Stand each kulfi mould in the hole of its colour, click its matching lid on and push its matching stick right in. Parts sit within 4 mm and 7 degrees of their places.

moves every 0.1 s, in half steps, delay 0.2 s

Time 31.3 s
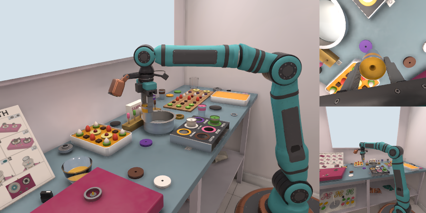C520 R488585487500600500546500411050

B511463500
B509470500
B507476500
B506483500
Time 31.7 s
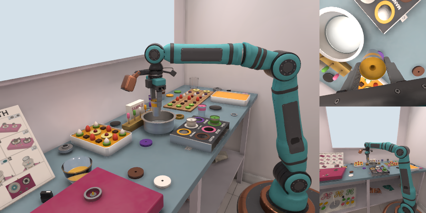C520 R496585501500600500546500411050

B503490500
hold
hold
hold
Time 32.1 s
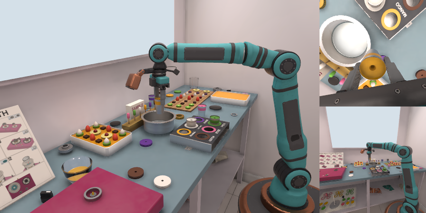C520 R497585504500600500546500411050

hold
R513500498
R527506493
R553518484
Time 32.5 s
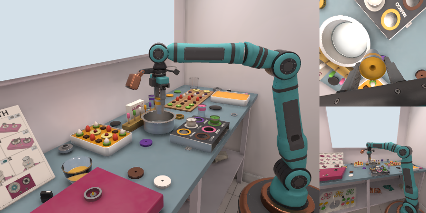C520 R498585504500600500546500411050

R578526477
R600538471
R614544466
R609552466
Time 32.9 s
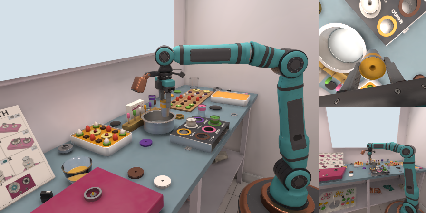C520 R508590501500600501546500411050

R597556470
R569552479
R542542486
R521524495
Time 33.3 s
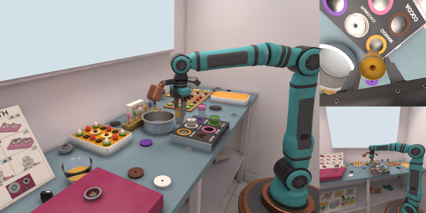C520 R524600495500600501546501411050

hold
hold
hold
hold
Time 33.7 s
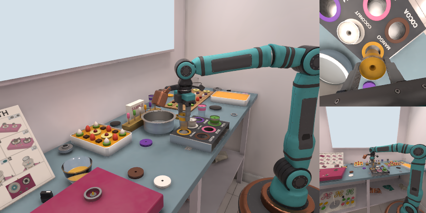C520 R526602495500600500546500411050

R503504500
R503514500
R503534500
R502548499
R502556499
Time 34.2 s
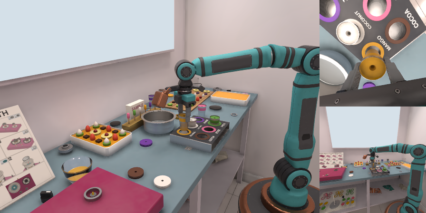C520 R526605495500600500546500411050

R503554500
R503542500
R503530500
R503516500
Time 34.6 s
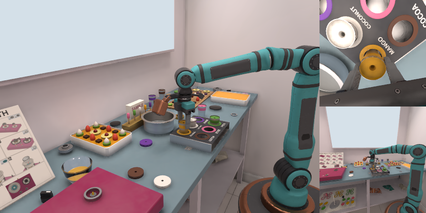C520 R526615495500600500546500411050

hold
hold
hold
R502498499500500500513
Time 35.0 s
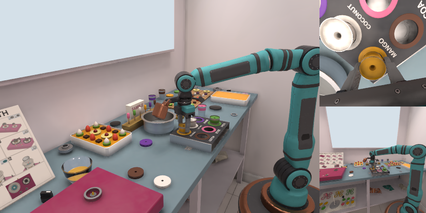C520 R526617495500600500546500411050

hold
hold
R503498500
R503496500
R503486500
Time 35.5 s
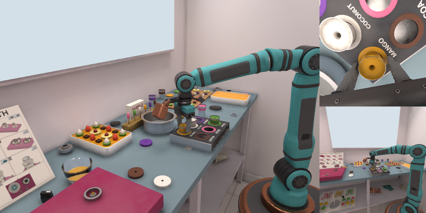C520 R526617495500600500546500411063

R503470500
R502448503500496500500
R502430513502490499500
R498430541502482496500
R493440572504476492500
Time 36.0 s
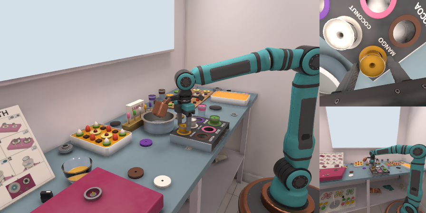C520 R526612495500600500547500412063

R488460606506470491500
R487476627507464490500
R485488638510462490500
R484494643510462490518
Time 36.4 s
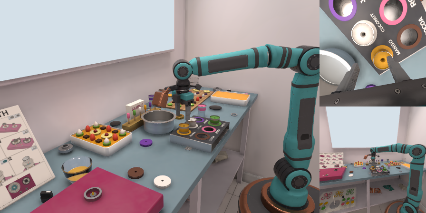C520 R524603510505600503561500421063

R484496646513462490500
R484498646513460490500
R484498646513460490500
R482498647511460492500
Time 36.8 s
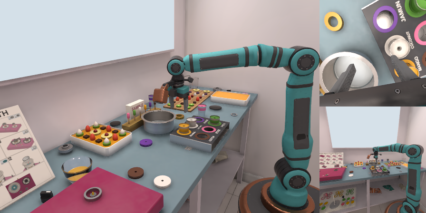C520 R521602530508599509575500434081

R482498647512462493500
R482498647514462495500
R482498647514460495500
R479498647514460495500
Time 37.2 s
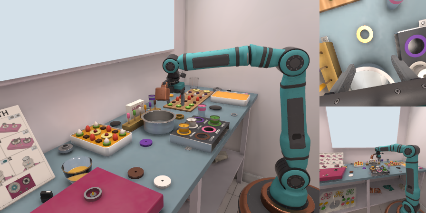C520 R518602557510598518589500454081

R479498647515460497500
R479498647515460497500
R479496647516460498500
R479496647516460498500
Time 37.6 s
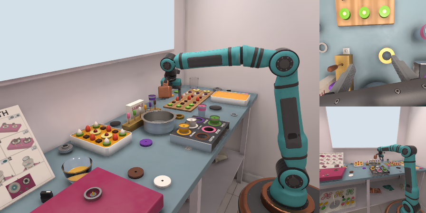C520 R515602578508596526596500472081

R479496647517462500500
R478498645516462501500
R477496647516462501500
R477498647516460501500
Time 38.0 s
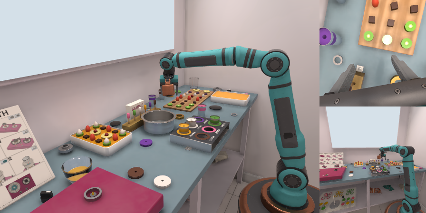C520 R512602601502594534600500494081

R475496645516460501500
R475496645515460504500
R475496645515460504500
R476498642514462505500
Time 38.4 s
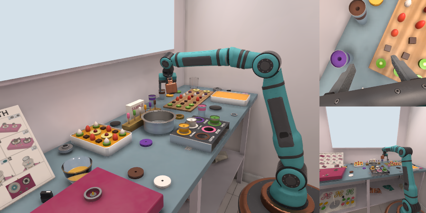C520 R508602625494591541599499516081

R477506634514464505500
R480514617512466506500
R486520585511474504500
R491524552508482504500
